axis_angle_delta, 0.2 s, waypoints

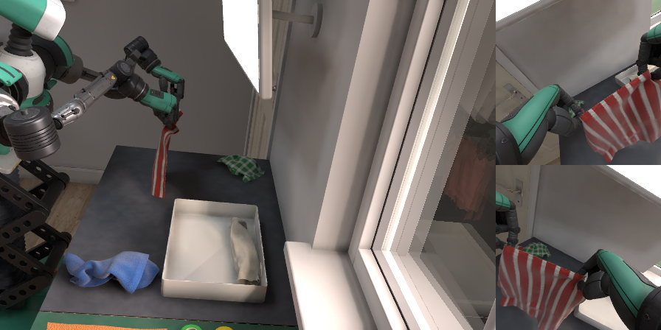R 517 -70 257, 21 26 -94, 97 4 23, 0, tips 6 48 120, 18 47 123, 6 45 63, -10 43 56, -22 42 51. L 516 95 255, 20 -25 -95, -98 5 -21, 0, tips 7 -43 121, 18 -46 122, 7 -45 63, -10 -43 56, -22 -42 51. Base. Camera 620 -1410 808, 10 89 -44, 99 -4 13

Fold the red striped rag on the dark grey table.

right position: 0.0 -0.1 0.1; rotation: -0.01 0.00 -1.00 1.9; thumb: 1.1 0.8 -0.2; index: 0.2 -1.1 -0.6; middle: 0.0 0.0 0.0; ring: 0.0 0.0 0.0; little: 0.1 -0.1 0.1
left position: 0.2 -0.1 -0.1; rotation: 0.09 0.18 0.98 2.6; thumb: 1.0 -1.4 -0.5; index: 0.2 1.0 -0.5; middle: 0.0 0.0 0.1; ring: 0.0 0.1 0.0; little: 0.1 0.1 0.1
base: 0.0 0.0 0.0
